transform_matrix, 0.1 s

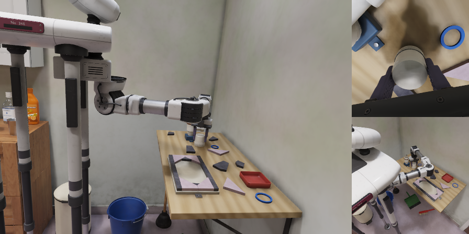R 739 118 46, 0 -1 -100, 84 -54 0, 54. Base. Camera 233 -1011 463, 29 93 -24, 96 -27 9
matrix: 0.544 0.839 -0.004 0.739 0.839 -0.544 -0.009 0.118 -0.010 0.001 -1.000 0.046; gripper: 0.054
base: 0.000 0.000 0.000

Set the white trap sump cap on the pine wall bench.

matrix: 0.544 0.839 -0.001 0.739 0.839 -0.544 -0.002 0.118 -0.002 0.000 -1.000 0.024; gripper: 0.044
